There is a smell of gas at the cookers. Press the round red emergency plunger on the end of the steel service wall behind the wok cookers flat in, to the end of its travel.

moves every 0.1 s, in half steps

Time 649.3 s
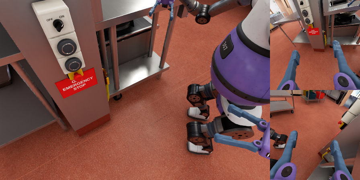C553 R536615452472544415405499531100e618636504 L563607297426533559561498579100e668632288

L500500500500500500460
L490504506500498500460
L475510515500498500460
L457516524500496502460
L439522534500492504460
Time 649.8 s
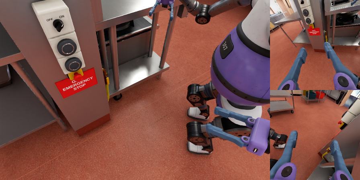C553 R536615452472544415405499531100e618636504 L556610301424532557559499580044e665633287

L424528541500490504460
L414532547500490502477
L410532549500490502500
L408532548500488504500
L408534546500488504500
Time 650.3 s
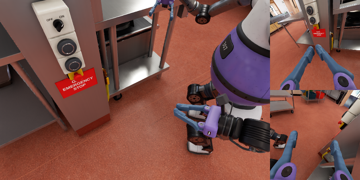C553 R536615452472544415405499531100e618636504 L532619314418529549552500586006e651637282

L406534546500490504500
L406534546500490504500e411544531
L406534544500488502500e407564576
L406534544500488502500e405570614
L406534546502490502500e411558627
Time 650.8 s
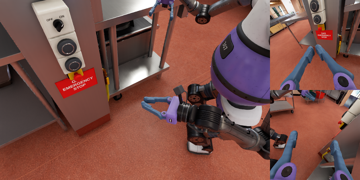C553 R536615452472544415405499531100e618636504 L506628327413526541543501590006e627651297

L406536548502490502500e420536605
L406536548500490504500e426520599
L406534546500490504500e430510597
L406534546502490502500
L406536546502490502500
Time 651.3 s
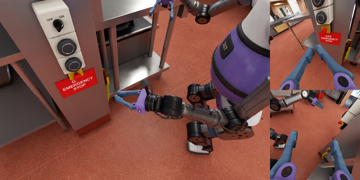C553 R536615452472544415405499531100e618636504 L481637339409523534535501594006e606656322

L406536546502490502500
L406536548502490502500
L408536550502490502500
L408536550502490504500e434470545
L410536551502490504500e430462539
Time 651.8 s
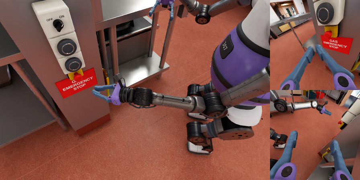C553 R536615452472544415405499531100e618636504 L455647353406520526527501596006e588650336

L416534551502492502500e430456537
L426530549502492502500e435452531
L442526540
L459518530500494500500
L473512519
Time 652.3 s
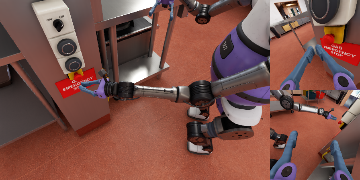C553 R536615452472544415405499531100e618636504 L439653363404518521521501598006e572638343

L485508515
L492506504
L498502500502500500500
hold
L500500500
hold
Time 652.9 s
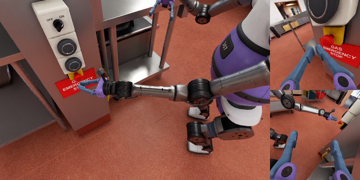C553 R536615452472544415405499531100e618636504 L437654364404518521521500598006e570636343

L496502508
L487502520
L483500527
L481500529
L485500525
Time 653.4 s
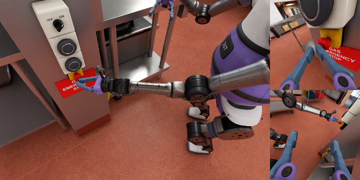C553 R536615452472544415405499531100e618636504 L434654370404518521521500598006e565631345

L487498518
L491500514
L489500516
L487500518
L487500520
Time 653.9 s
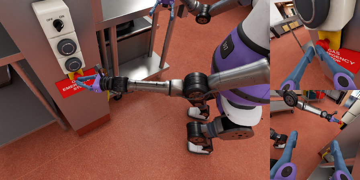C553 R537614452472544415405499531100e618636504 L433654371404517521521500598004e563628345

L485500523
L483500527
L481500529
L485500523
L498500504
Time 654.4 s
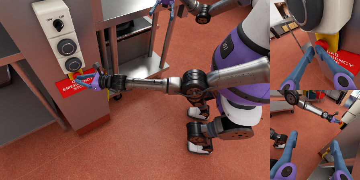C553 R537614452472544415405499531100e618636504 L432654374404517521521500598004e560625345

L511500486
L535498467
L560498446
L572504443500498500540e586576501
L576502455500498500540
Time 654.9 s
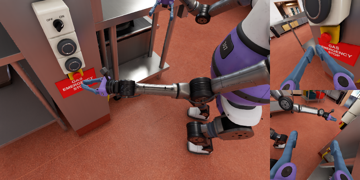C553 R536615452472544415405499531100e618636504 L443654365404518521521500598007e576640348

L565500469500500500540
L543498484500500502540
L522500493500500502540
L508500498500500500540
L502500500500500500540
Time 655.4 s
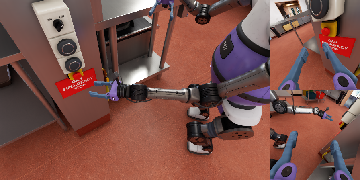C553 R536615452472544415405499531100e618636504 L453654360404518521521500598046e586647348

L500498500500500500540
L500500498500500500538
hold
hold
hold
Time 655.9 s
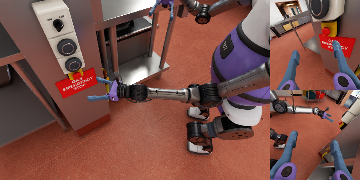C553 R536615452472544415405499531100e618636504 L453654360404518521521500598100e586647348

hold
hold
hold
hold
hold
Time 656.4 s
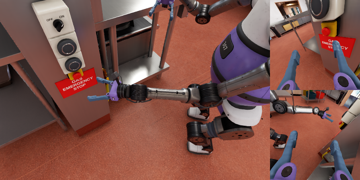C553 R536615452472544415405499531100e618636504 L453654360404518521521500598100e586647348

done
